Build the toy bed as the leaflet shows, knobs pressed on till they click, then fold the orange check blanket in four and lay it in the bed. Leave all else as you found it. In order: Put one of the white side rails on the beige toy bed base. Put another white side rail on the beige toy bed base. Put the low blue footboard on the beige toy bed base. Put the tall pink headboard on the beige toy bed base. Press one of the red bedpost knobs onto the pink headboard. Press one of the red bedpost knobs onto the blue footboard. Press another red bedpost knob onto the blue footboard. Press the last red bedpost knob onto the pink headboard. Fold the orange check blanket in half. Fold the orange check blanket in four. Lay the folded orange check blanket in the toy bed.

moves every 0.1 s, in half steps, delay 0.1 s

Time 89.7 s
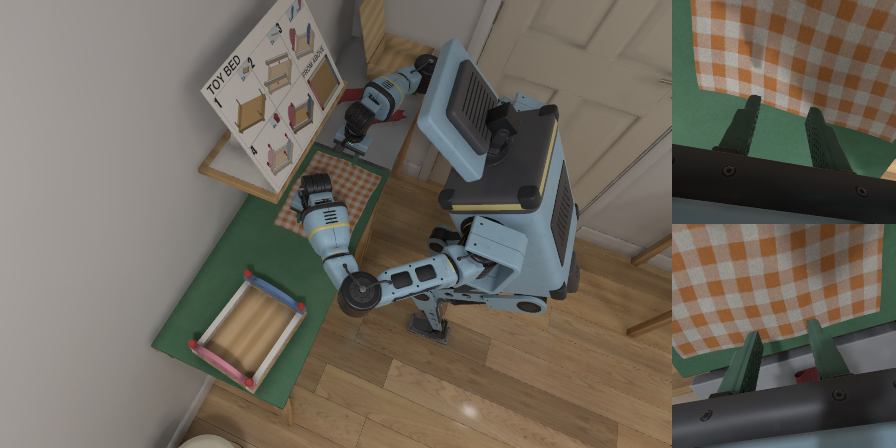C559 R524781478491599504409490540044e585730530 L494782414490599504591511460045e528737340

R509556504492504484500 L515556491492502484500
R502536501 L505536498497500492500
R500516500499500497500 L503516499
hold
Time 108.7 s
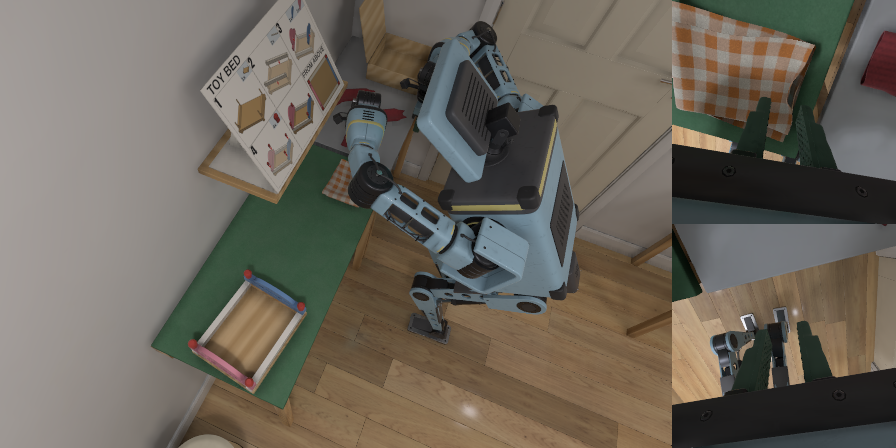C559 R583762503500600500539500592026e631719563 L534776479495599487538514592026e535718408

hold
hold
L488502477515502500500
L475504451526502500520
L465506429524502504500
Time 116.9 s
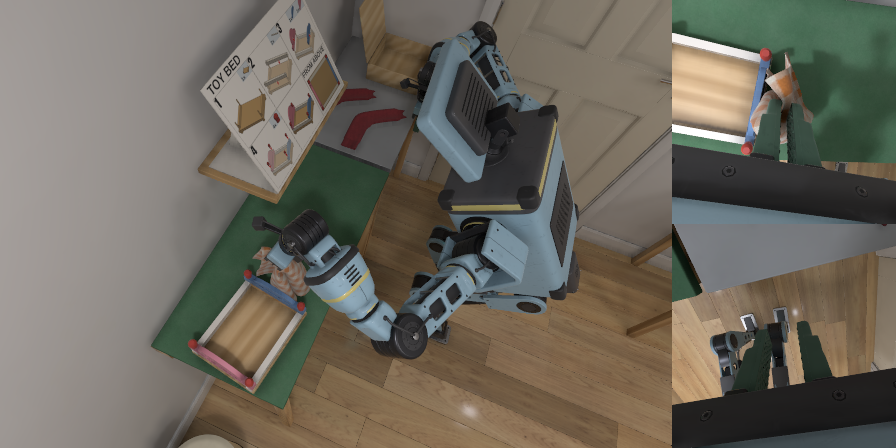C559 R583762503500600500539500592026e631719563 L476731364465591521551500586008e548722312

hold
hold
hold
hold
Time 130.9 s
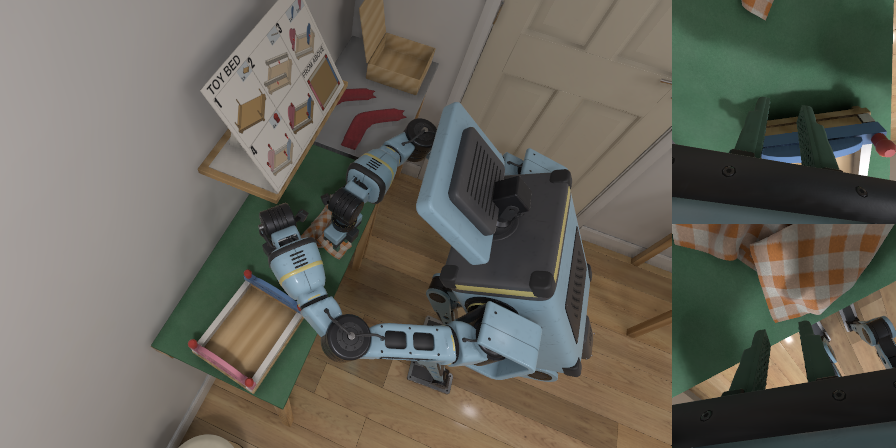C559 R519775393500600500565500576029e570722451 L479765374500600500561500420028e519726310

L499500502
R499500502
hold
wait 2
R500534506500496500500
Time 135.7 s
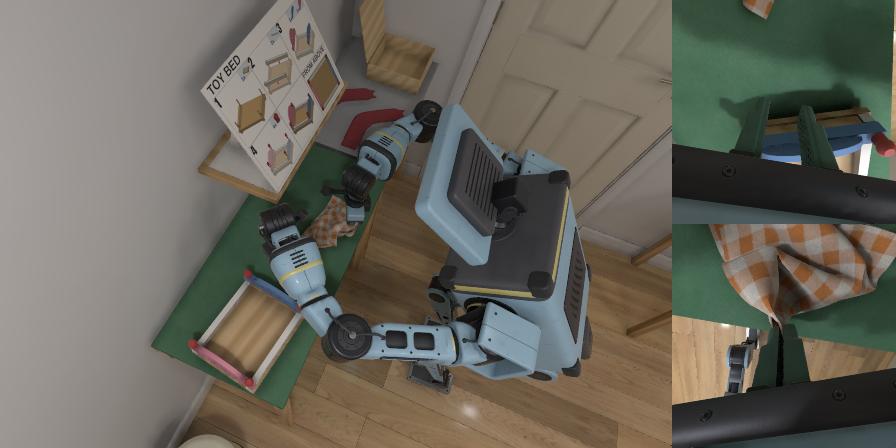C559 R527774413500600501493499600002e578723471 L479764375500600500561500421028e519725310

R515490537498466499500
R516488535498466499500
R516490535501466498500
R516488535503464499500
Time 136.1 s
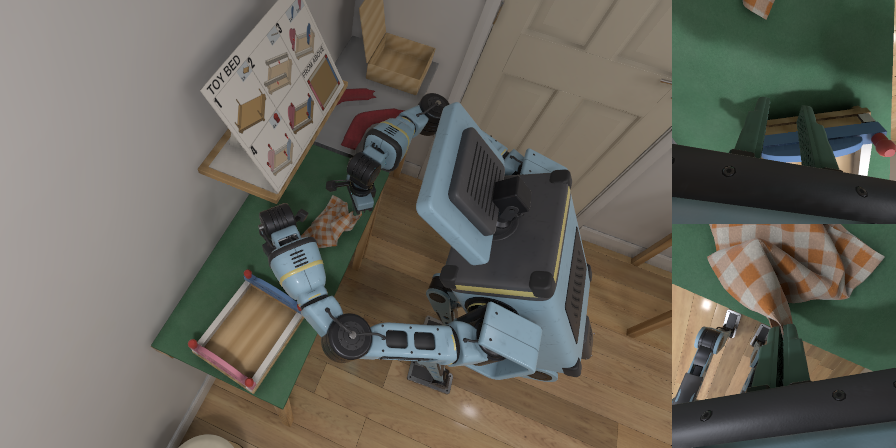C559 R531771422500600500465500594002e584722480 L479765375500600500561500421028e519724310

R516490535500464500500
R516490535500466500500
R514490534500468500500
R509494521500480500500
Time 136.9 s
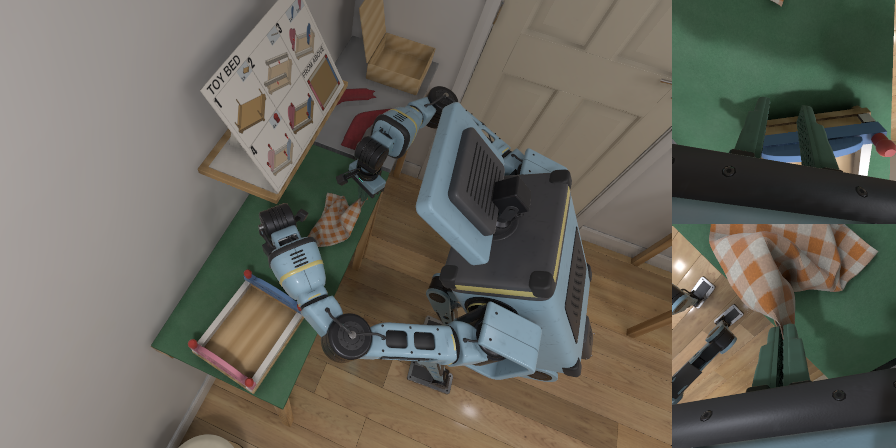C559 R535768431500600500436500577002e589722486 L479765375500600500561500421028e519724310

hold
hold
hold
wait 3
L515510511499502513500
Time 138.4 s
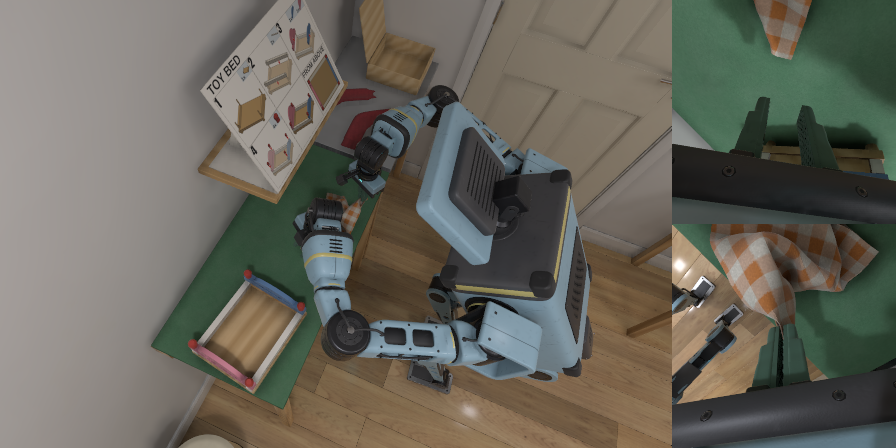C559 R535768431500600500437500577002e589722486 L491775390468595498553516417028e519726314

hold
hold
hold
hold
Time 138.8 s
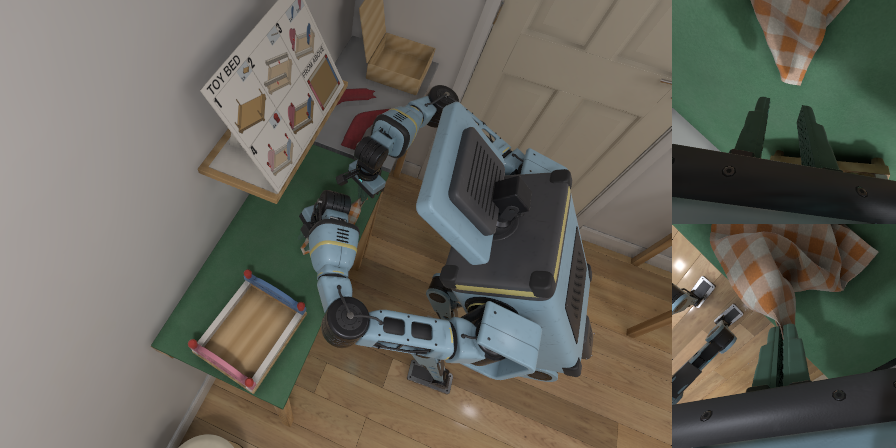C559 R535768431500600500437500577002e589722486 L493777395464593497552517416028e519727319

hold
hold
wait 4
L502518505502502486500
L505534509505502472500
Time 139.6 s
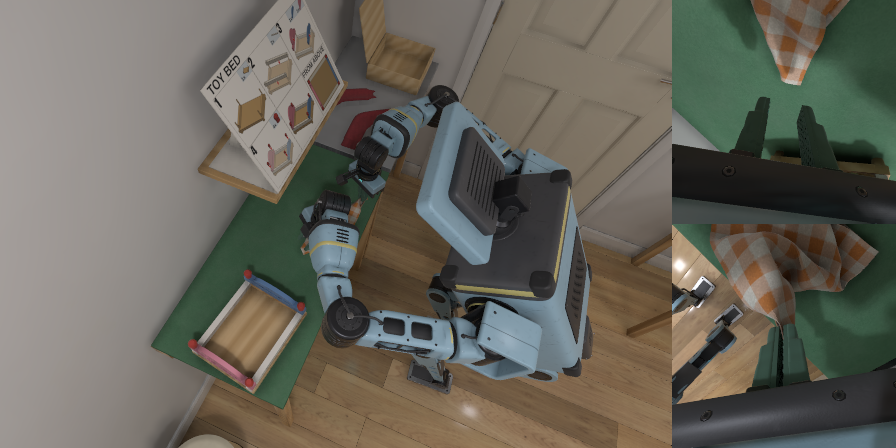C559 R535768431500600500437500577002e589722486 L493777395464593497552517416028e519727319

L507544509506502466500
L507540509505502467500
L507538509504502471500
L504534506501502477500e501518513
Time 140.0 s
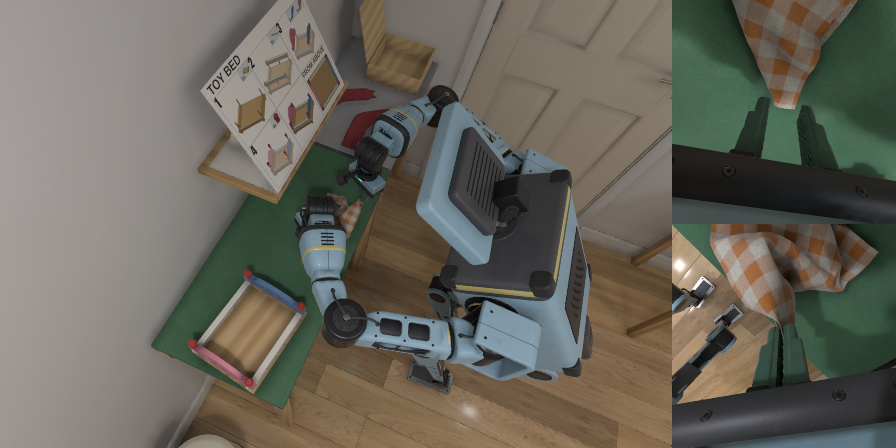C559 R535768431500600500437500577002e589722486 L494785397486599500554508416028e518734321

L501530503500502485500
L500522500498500490500
L500514500
hold
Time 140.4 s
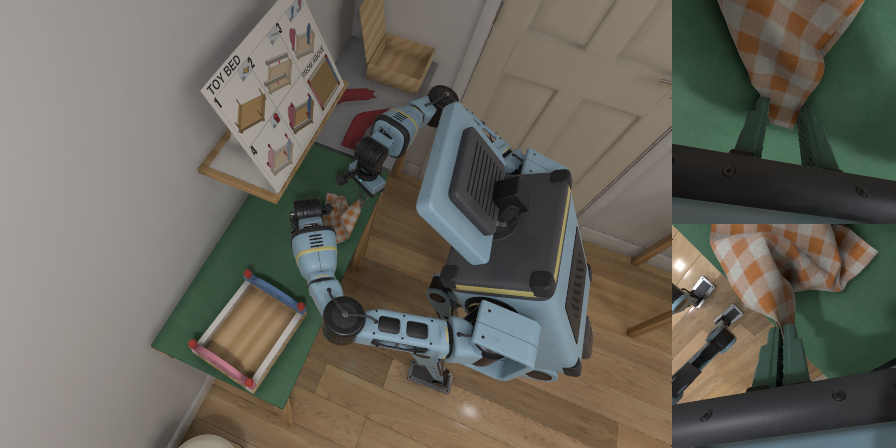C559 R535768431500600500437500577002e589722486 L494791398500600500553500415028e518737324

hold
L500506500500500500493
L499506502500500500490
L499506502498500499490
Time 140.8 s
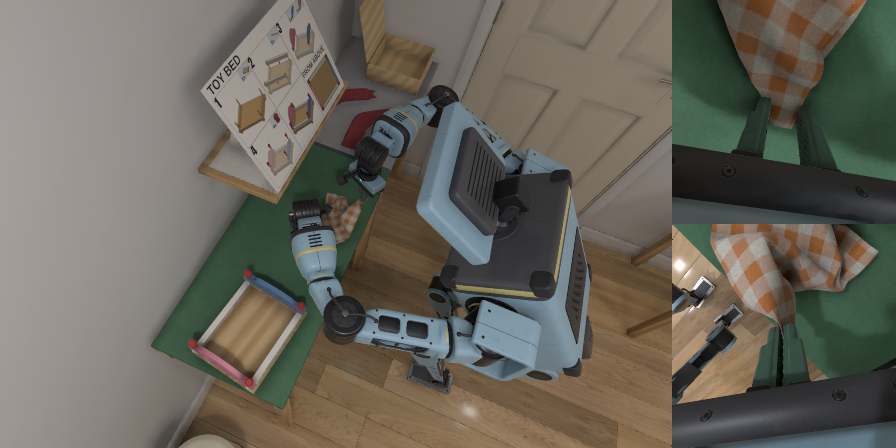C559 R535768431500600500437500577002e589722486 L494791398500600500553501415019e518737324

L500506500498500499491
L500506500
L500506500500500500495
L499506502500500500495
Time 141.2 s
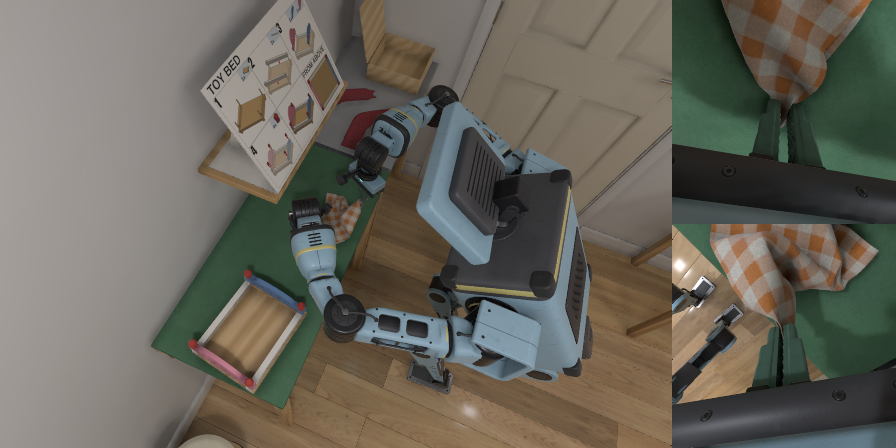C559 R535768431500600500437500577002e589722486 L494791399500600500553500415003e518737325

L499508502
hold
hold
hold
hold
L499506502
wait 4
R509490525500486500500 L517478496502488505500
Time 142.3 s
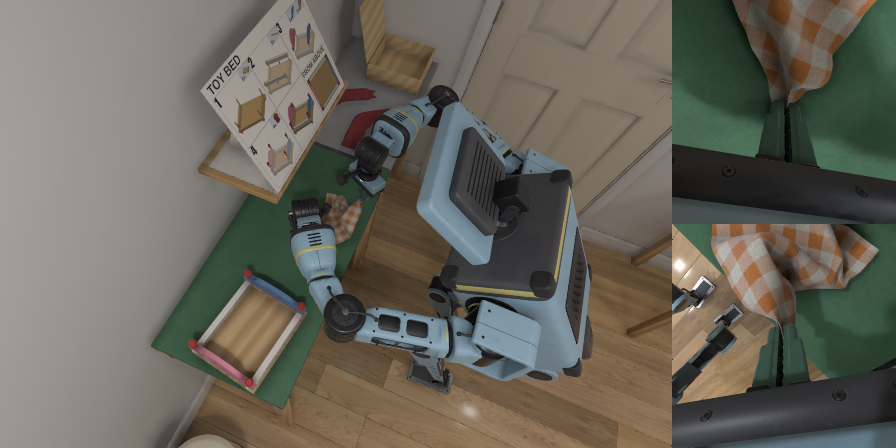C559 R535768431500600500437500577002e589722486 L494791399500600500553500415003e518737325

R519478547500474500500 L534450491506474511500
R524472556498470499500 L542432487508468512500
R525472554500468500500 L542432487508470512500e500460470
R523470553502470501500 L539432490505470509500e503456477
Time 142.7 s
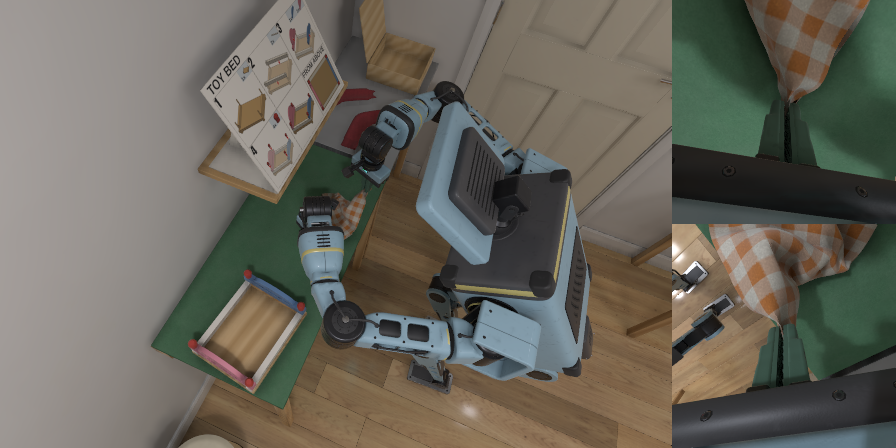C559 R539764441500600500424500565002e597721493 L501781397493600504567508426003e518731317

R523466553502474501500 L538430492505470504500
R522462551501478503500 L541426496503470499500
R523458549503482503500 L540426497500472494500
R520452545504484506500 L539424499499472493500
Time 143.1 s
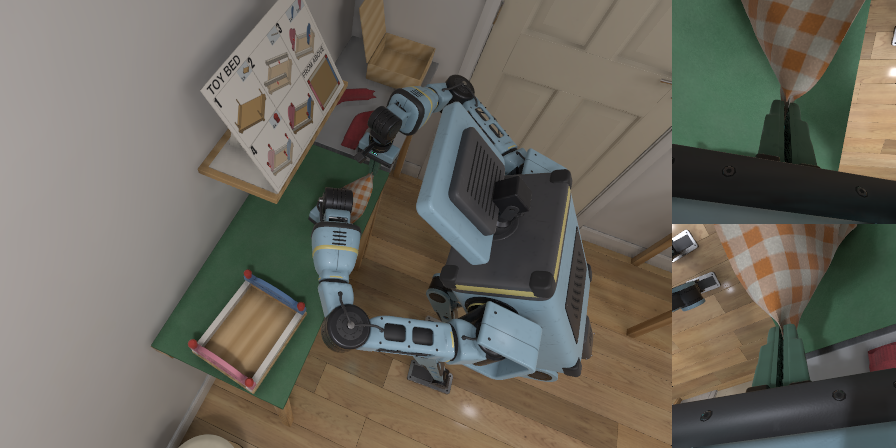C559 R543757451498600500414498551002e603720498 L508767395489599505580512441003e519725316

R520450541504484506500 L537422500499472493500
R516446533503488503500e528476510 L532422501500478494500e512454512
R513442527501490503500e521472502 L525422497500484494500e514450508
R510438517 L519422497e520440504
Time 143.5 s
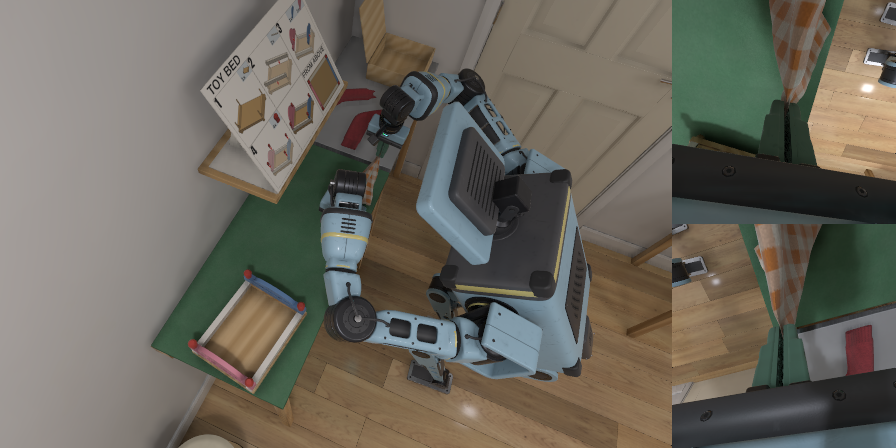C559 R547746459494600502409494541002e610717501 L516751395493600503590508458003e521716318

R507436509 L514422497500498500500e523440503
R503434503 L509420495e521448507
R502440501 L506426496e518462510
R500462500 L503454497e510480507
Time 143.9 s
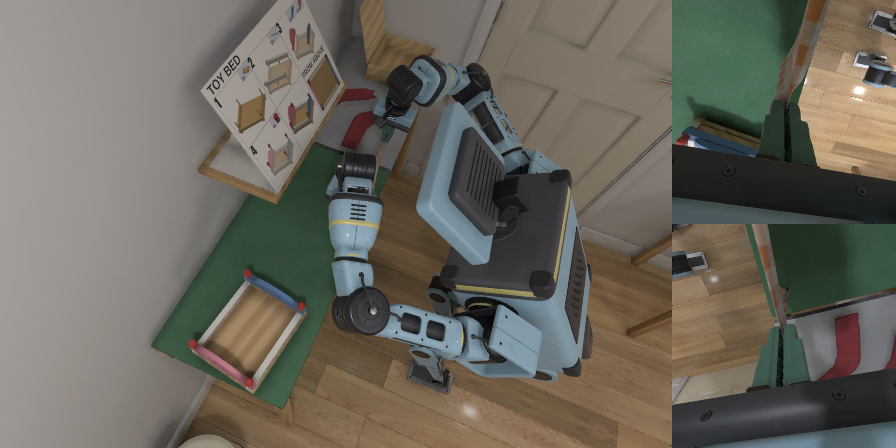C559 R549732462493600502408493538002e611710500 L520733394494600503592507461003e525704319

L501486498e504494502
L498500499
hold
R502500501
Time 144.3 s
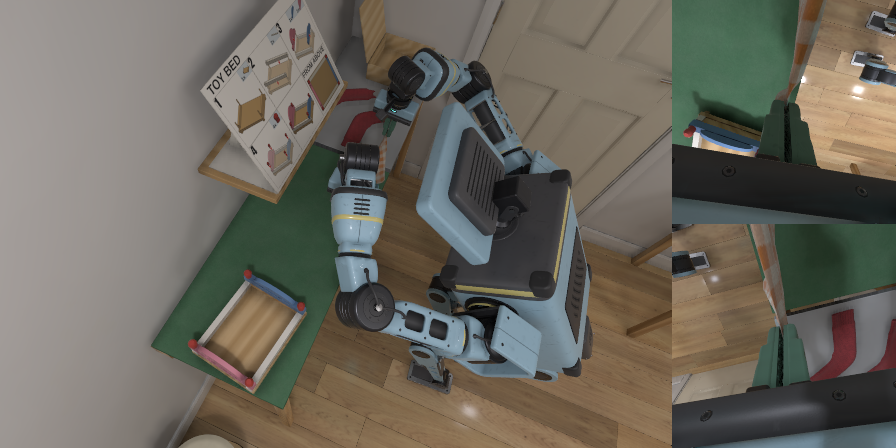C559 R549727462493600502408493539002e611708498 L520727394494600503592507461003e527701320

hold
hold
hold
hold
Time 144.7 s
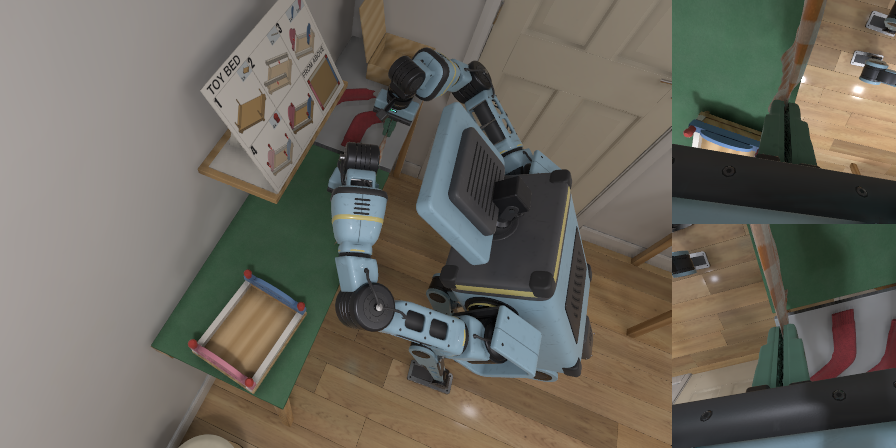C559 R549727462493600502408493538002e611708498 L520727394494600503592507461003e527701320

hold
hold
hold
hold
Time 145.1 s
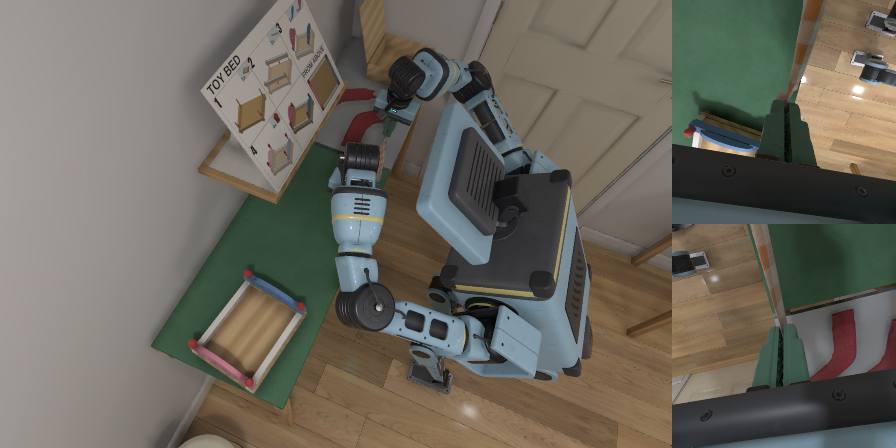C559 R549727462493600502408493538002e611708498 L520727394494600503592507461003e527701320

hold
hold
hold
hold
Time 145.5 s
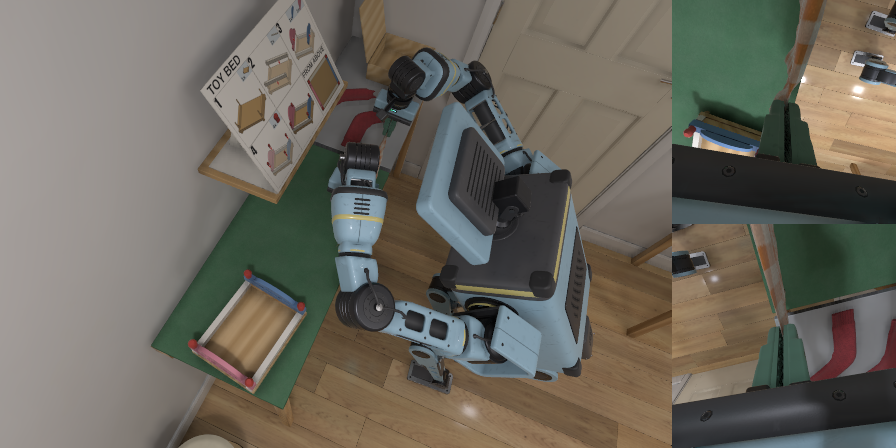C559 R549727462493600502408493538002e611708498 L520727394494600503592507461003e527701320

hold
hold
hold
hold
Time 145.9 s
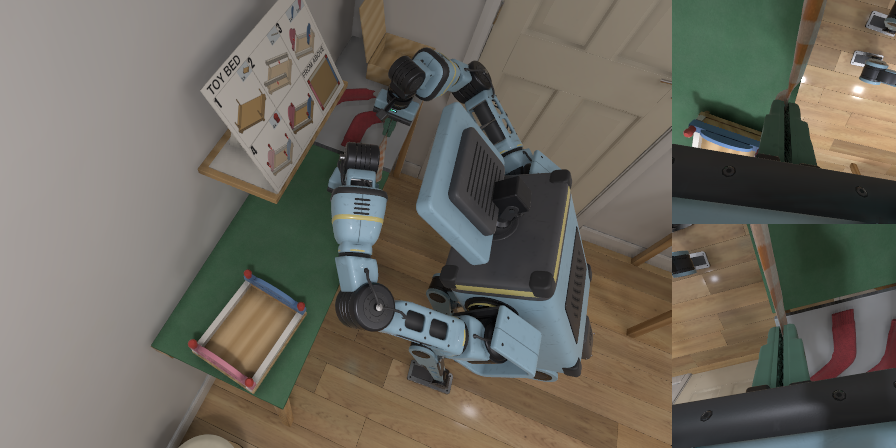C559 R549727462493600502408493538002e611708498 L520727394494600503592507461003e527701320

hold
hold
hold
hold
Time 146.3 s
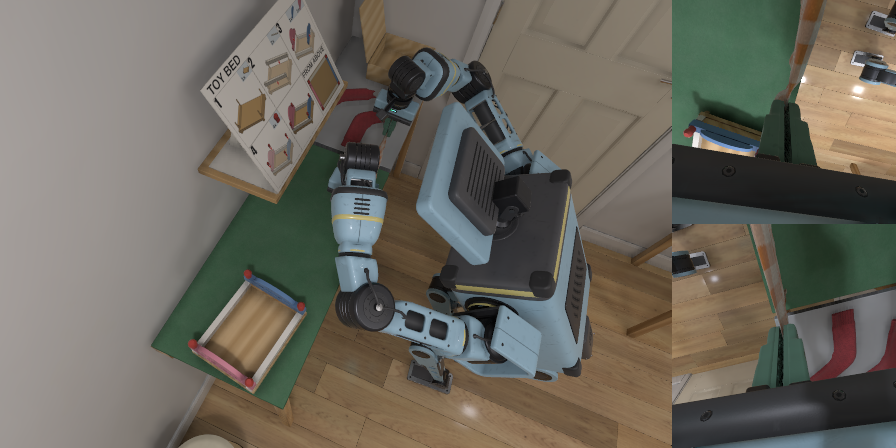C559 R549727462493600502408493538002e611708498 L520727394494600503592507461003e527701320

hold
hold
hold
hold
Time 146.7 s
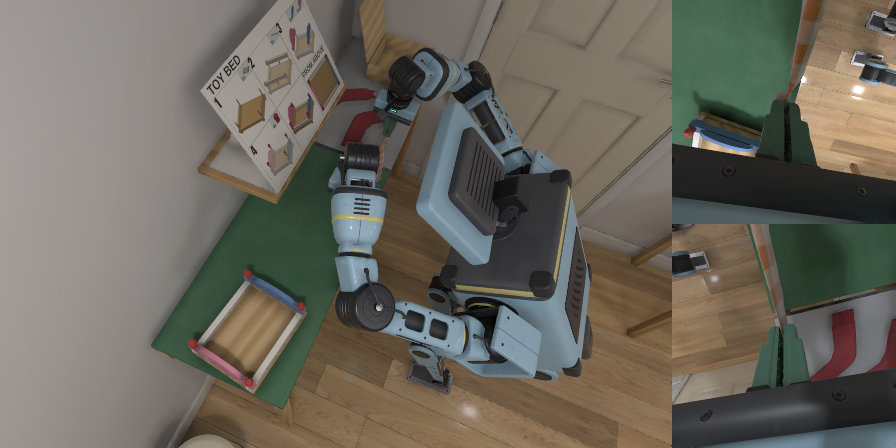C559 R549727462493600502408493538002e611708498 L520727394494600503592507461003e527701320

hold
hold
hold
hold
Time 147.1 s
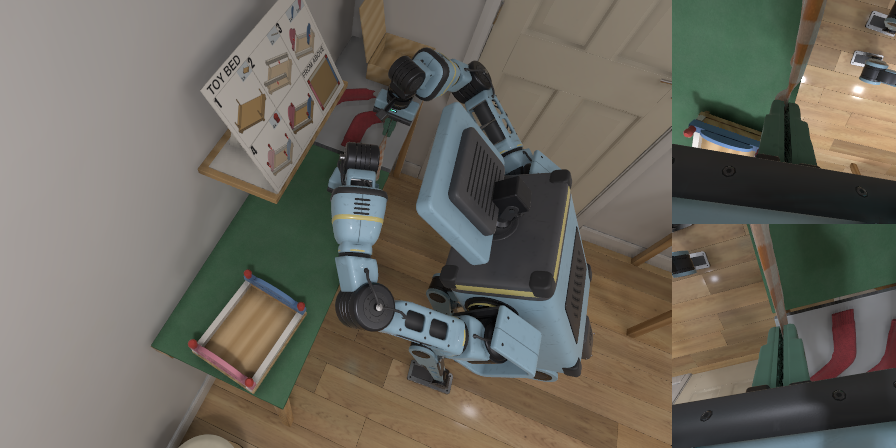C559 R549727462493600502408493538002e611708498 L520727394494600503592507461003e527701320

hold
hold
R508528497502500501500 L506528496
R510554498 L506554496
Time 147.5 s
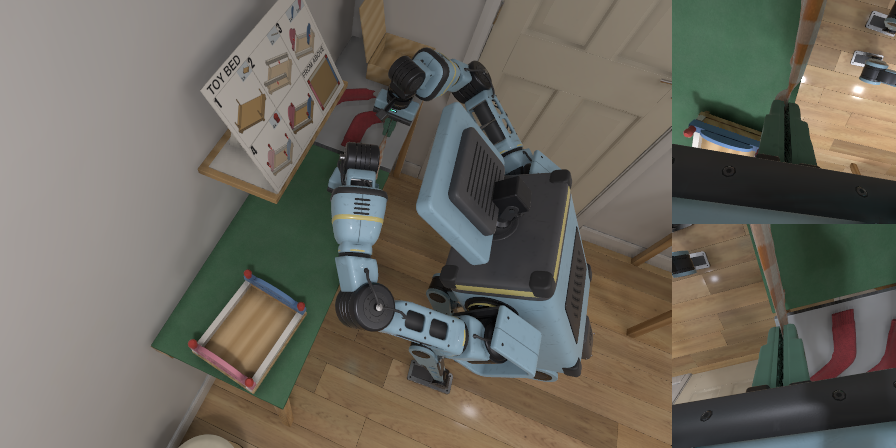C559 R549728462493600502408493538002e611709499 L521728394494600503592507461003e526702320

R489558506503500503500 L486558503500500504500
R465548516503500508500 L463546515503500508500
R452542521504500510500 L450542520504500510500e493516506
R447540523505500513500 L446540521505500513500
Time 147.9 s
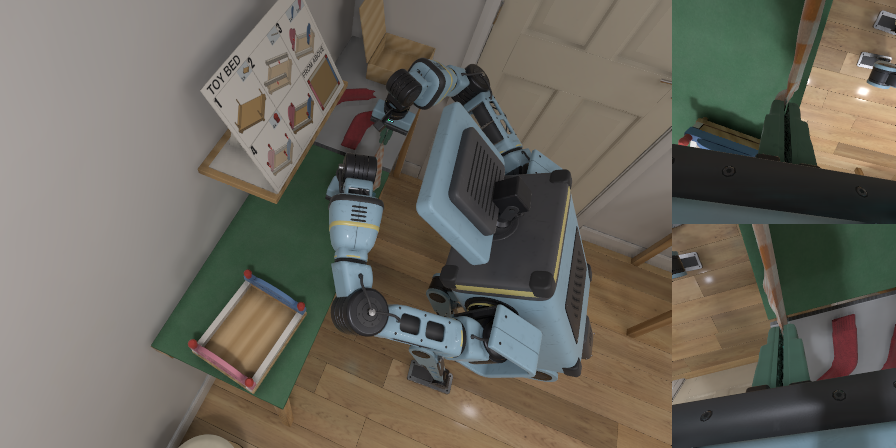C559 R547738463490599504408490538002e611713501 L518738395491599504592510461003e524707319

R447540523507500514500 L446540521505500513500
R446542525507500514500e491518501 L443542522505500513500
R444544524507500514500e492514499 L443544522506500516500
R445544522507500514500 L445544522506500516500
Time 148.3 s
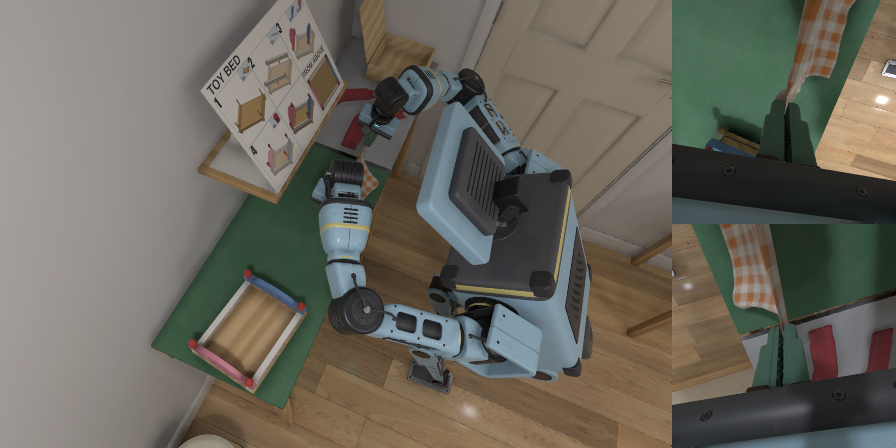C559 R535746467481598508410480538002e609717501 L506746400482598508590519462003e523711320

R449542522505500513500 L446544521505498513500e495518507
R451542523505500513500 L448544519503500512500
R452544521505500513500 L453544519503500512500
R455548520506500511500 L453546519505500513500
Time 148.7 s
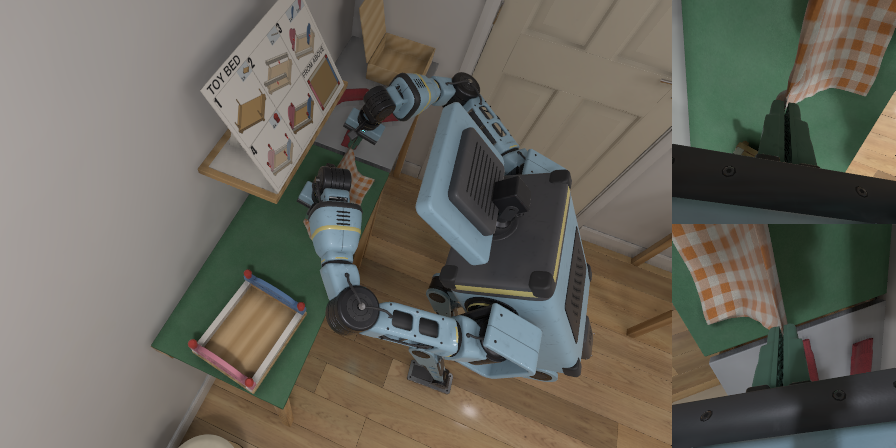C559 R523756473471595512412469537002e606723500 L494756405472595512588530463003e521716323

R455546520504500510500 L452546517505500513500
R457542519504500510500 L454542516504500510500
R473528513503500508500 L472526510
hold
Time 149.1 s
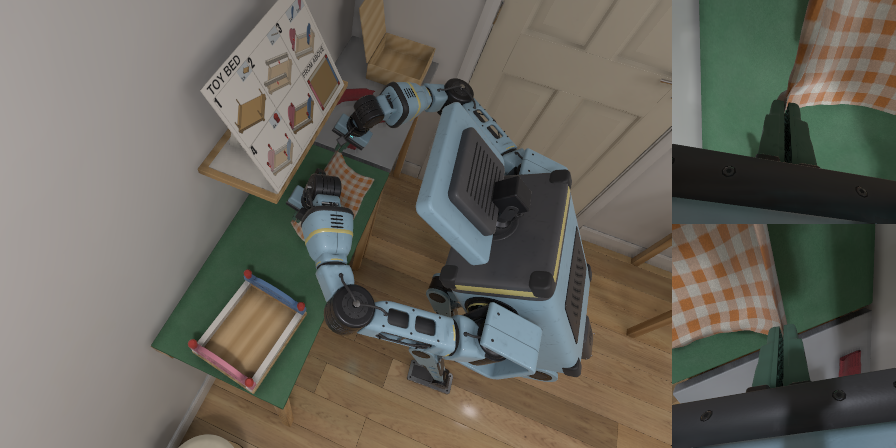C559 R515764476465593514414463536002e603727499 L486764409466593515586537464003e520721325

R499502502 L498502499501500503500
hold
R499502502
hold
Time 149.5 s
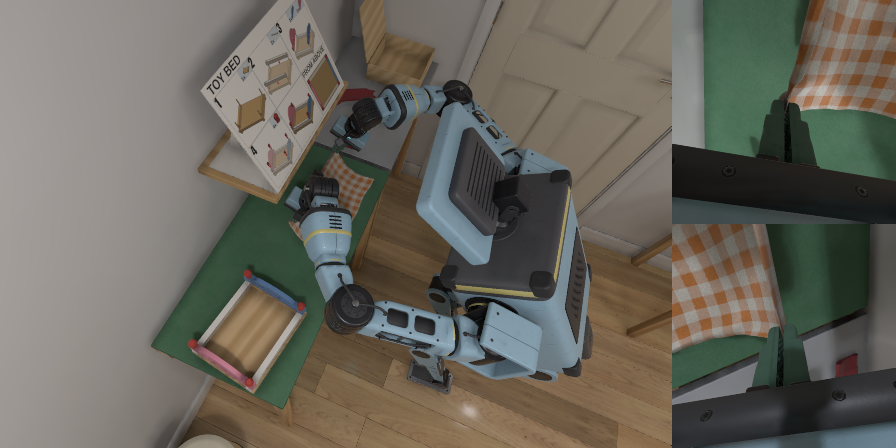C559 R513765477464592515415461535002e603727499 L484765409465592516585539464003e520722325

R506508500 L503510497
R515526500 L515528495
R526536496 L527538492
R534534491502500501500 L539534486499500502500e497504477
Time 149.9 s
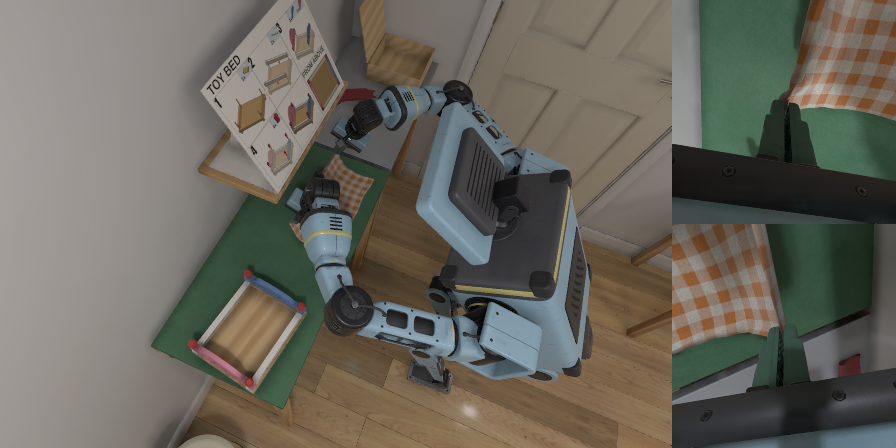C559 R515769476464592515415461536002e605730501 L487769409464592516585539464003e520724323

R543526486501500503500 L545522480
R546520483501500503500 L551516478501500503500
R546520483e529502514 L551518476
R545526482 L551524478
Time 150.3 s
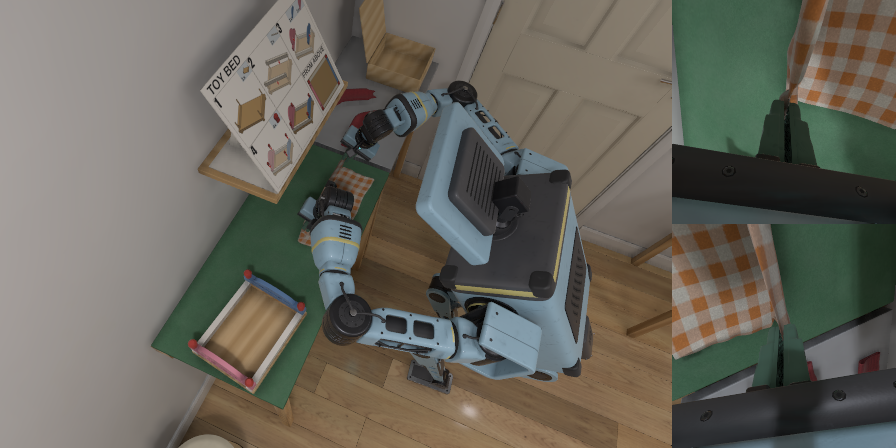C559 R523773474462591515416459535002e610732504 L495773406463592516584540465003e519724319

R545530482 L548528479
R544536484 L545536480
R539534486 L541536480
R531534487 L536538482
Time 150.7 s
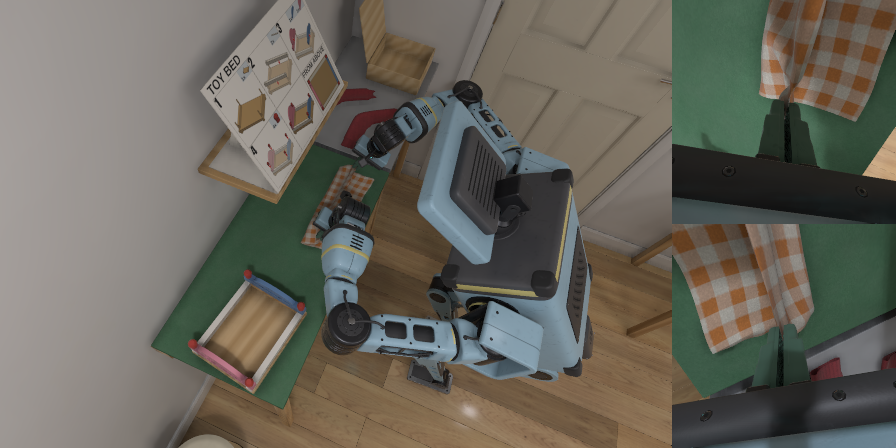C559 R532779470462591516416459535002e615733507 L505779401463591516584541465003e519725315

R528532490 L532538485
R525534491 L527538487
R521528491 L522530490
R510516496 L511516494
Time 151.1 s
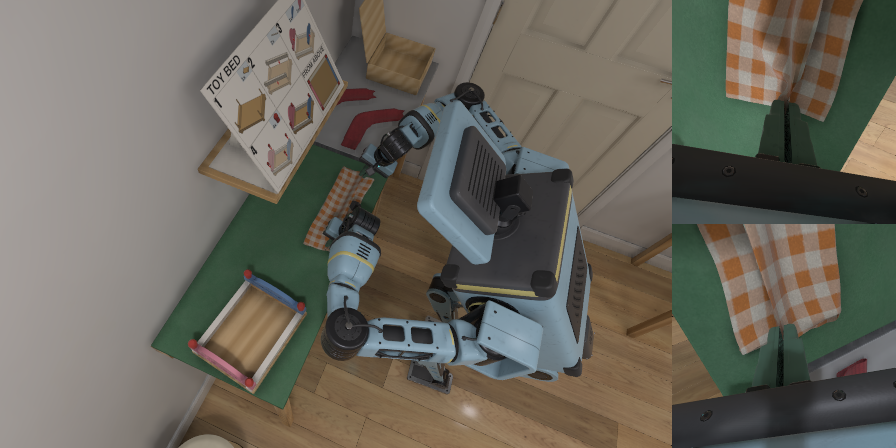C559 R538786467462591516416459535002e619737508 L512786398463591516584540465003e518729313

hold
hold
hold
R502500501500500500524 L498500499499500502523
hold
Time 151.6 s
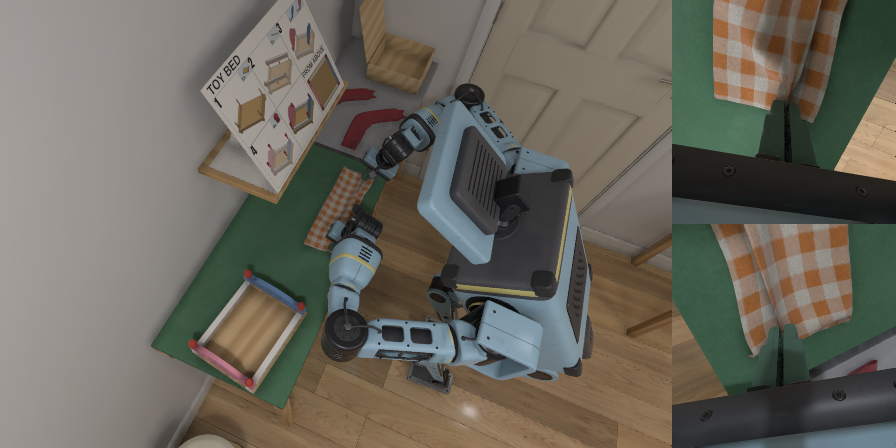C559 R539788467462591516416459535002e619738508 L514788398463591516584540465003e518730313

hold
hold
hold
hold
R506498496499500497500 L508498497500500496500
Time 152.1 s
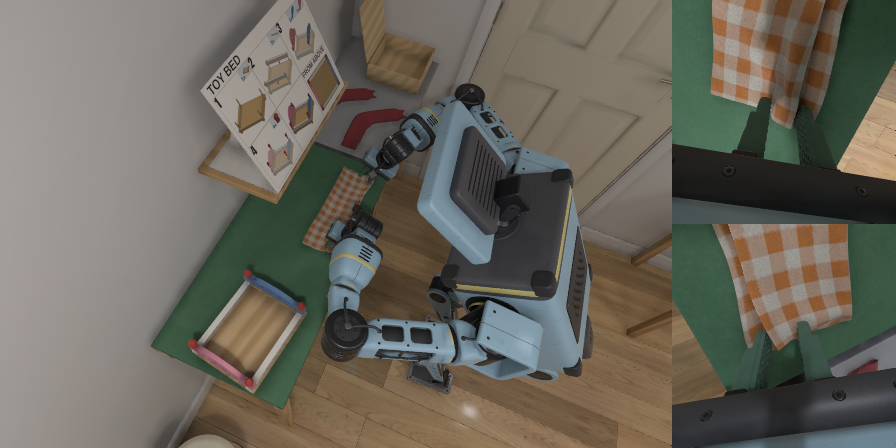C559 R540788467462591516416459535026e619738508 L514788397462591516584541464026e518730313

R522492490497500492500 L524492490496500490500
R526478489494500484500 L526480489494500484500
R514464497491500479500 L513464495491500479500
R497454501489500474500 L497452501489500476500
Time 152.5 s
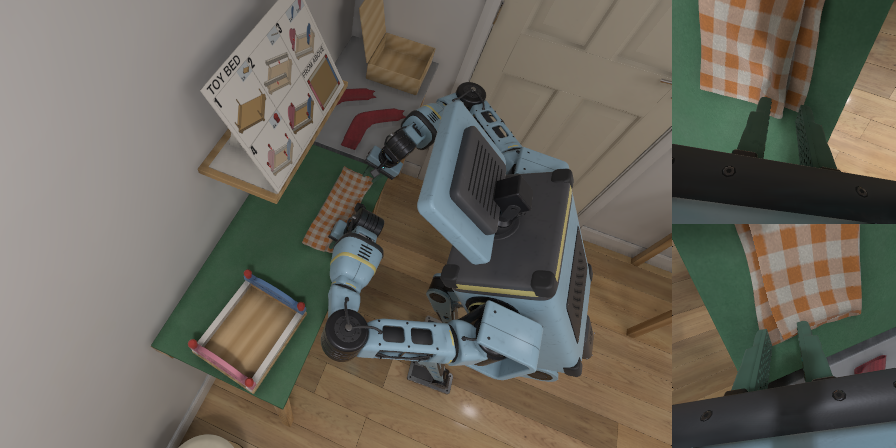C559 R543785465470595512413467536026e620736509 L518785396470595513587532463026e518729313

R490450504488500471500 L491448505487500473500
R490456502490500478500 L491456505490500476500
R496476500496500490500
L500494500
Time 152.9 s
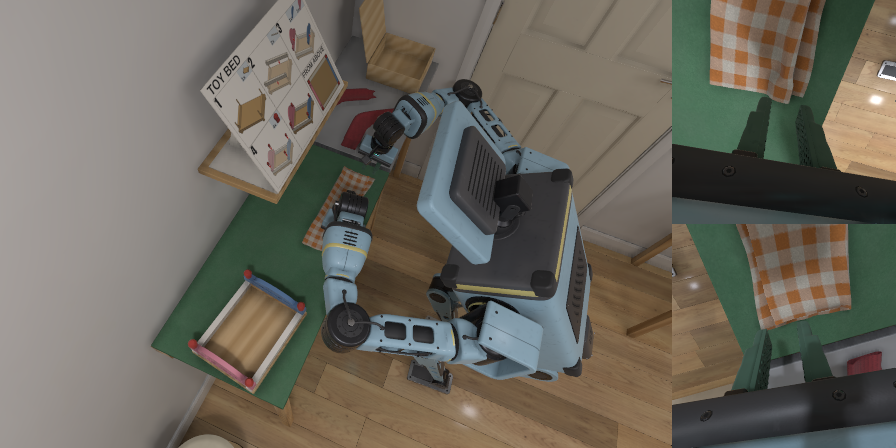C559 R542776466486599505409486538026e614731506 L516775397487599506591514462026e519725316

hold
hold
R492516494498500495474e486516496 L495516511498500495474
R485530489496500490500 L493530521496500490500
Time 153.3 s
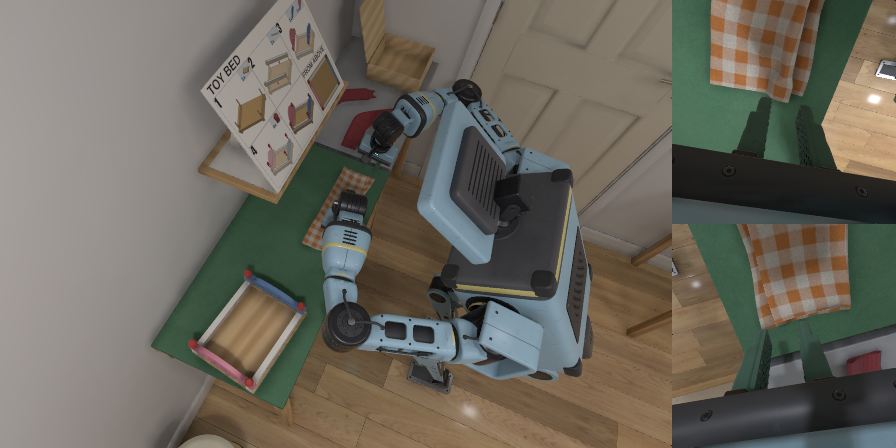C559 R542776466487599505409486538024e613731506 L516775397488599505591514462026e519725316

R482536486495500487500 L494536526495500487500
R481530483494500489500 L496530524496500490500
R485534485496500490500 L500534522496500490500
R488534488498500490500 L496534520496500490500
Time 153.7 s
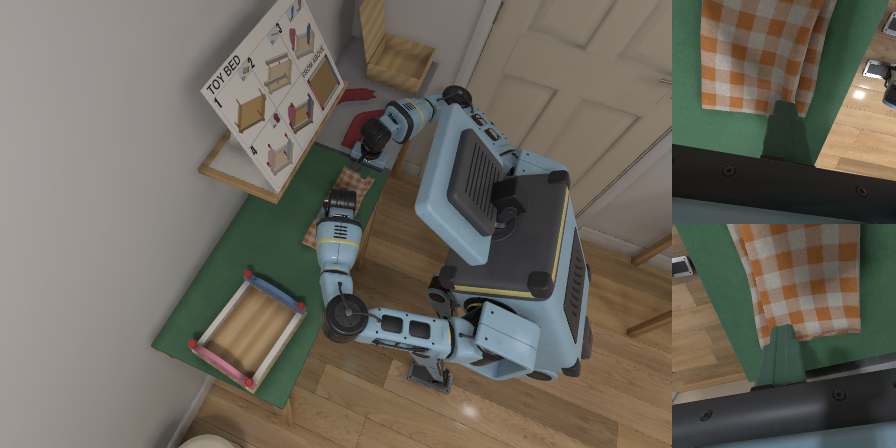C559 R538783462496600501408496538000e607735503 L515783402497600502592504461000e518730323

R492530492498500495500 L497530512
R497526497 L500526504
R500522500 L500522500
R500520500 L500522500
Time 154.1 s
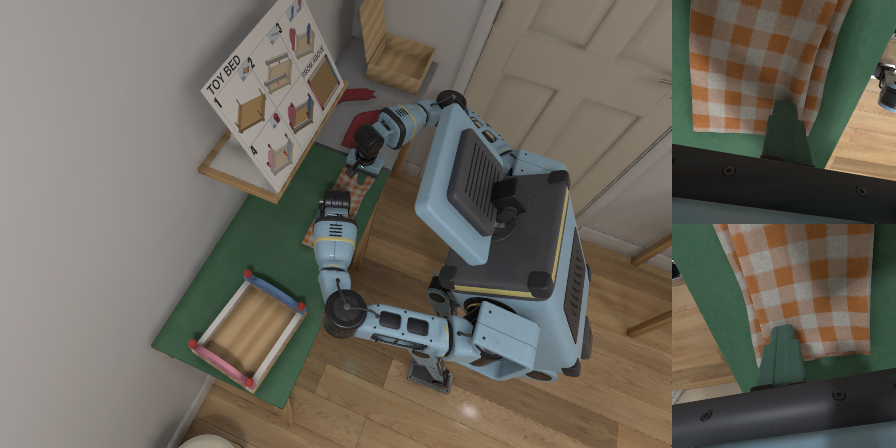C559 R537790461500600500408500538000e603739501 L515790404500600500592500461000e519735327

R500514500 L500514500
hold
hold
hold
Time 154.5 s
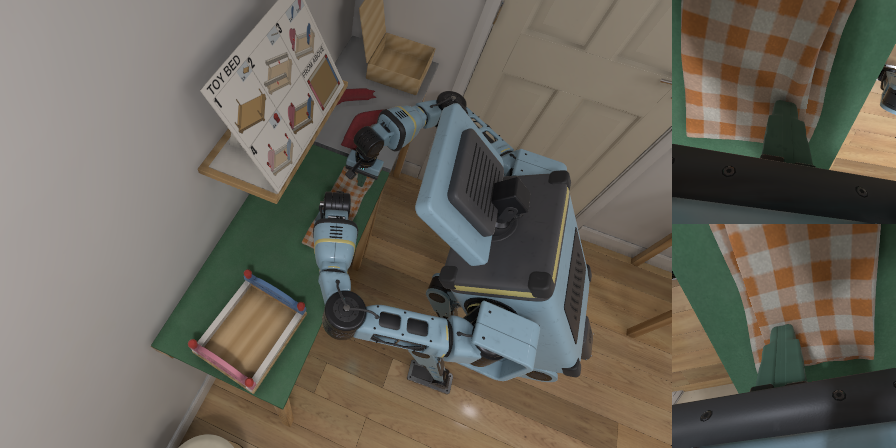C559 R537791461500600500408500538000e603740501 L515791404500600500592500461000e519736326

hold
R507506499 L503504497
R513504495 L509504495e500494496
R518504493 L513502495
R518504493 L513502495
R512504497 L510504498
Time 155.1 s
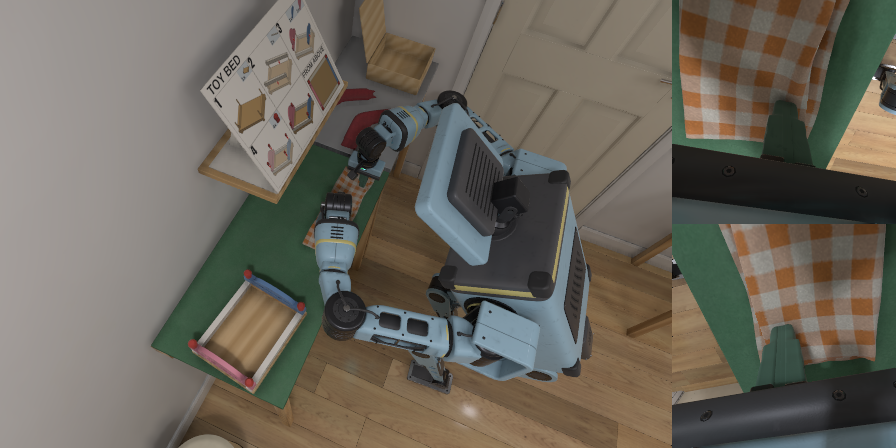C559 R538791460499600500408499538000e605739501 L516791404500600500592500461000e518735326

hold
hold
R502470501 L503470499
R500442496501502498500e493464495 L503440497500496500500
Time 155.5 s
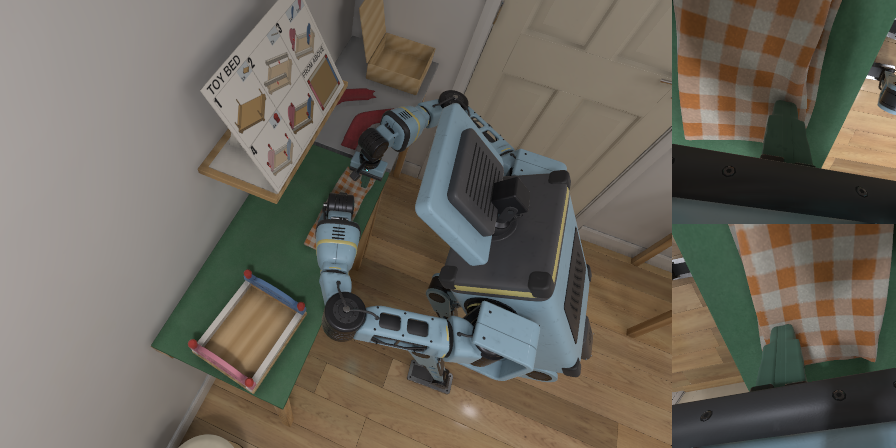C559 R540791460499600500408499538000e605740502 L517791403500600500592500461000e518735325

R488450477500516500500e478466484 L507446483500484500500
R477480458500530500500e466490477 L514476467500470500500
R471496451500538500500e455496468 L515492459498464499500
R470498448500538500540 L518492458498462499500
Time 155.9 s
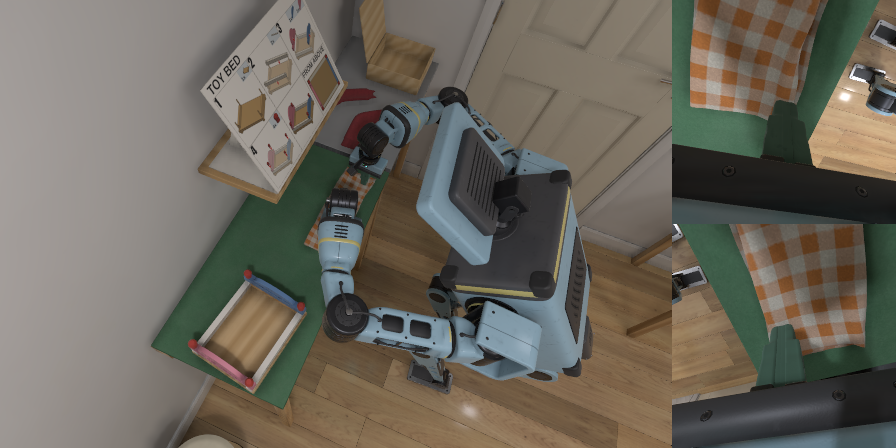C559 R537782454500600500414500552000e599735497 L519782398500600500597500476000e518730320

R470494448500538500540 L519488460500462500500
R472496449500538500540 L520490458500462500500
R470496448500538500533 L517492459500462500500
R470498448500536500500 L517492459501462498500e503490462
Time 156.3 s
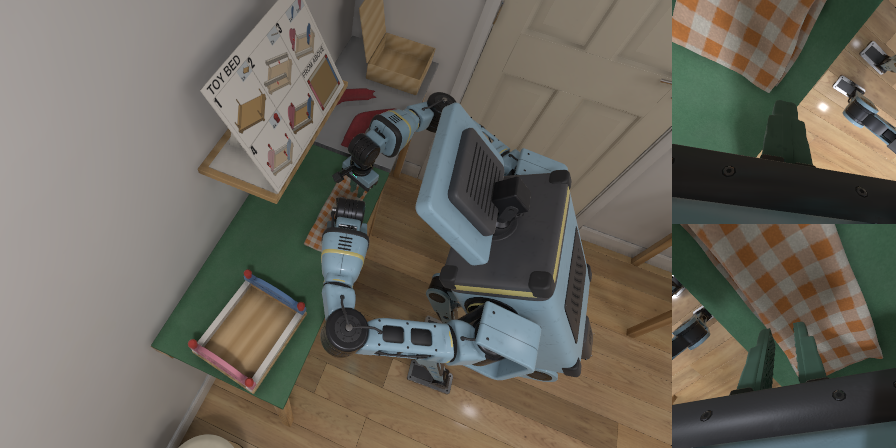C559 R531781444500600500430500572027e592734491 L523780391500600500600500501000e518729313

R472498449500536500500 L517490459501462498500e505486463
R471496451500538500500 L517490459500462500500
R471496451499538502500 L517492459500462500500
R472498449499538502500e468490456 L517492459498464499500
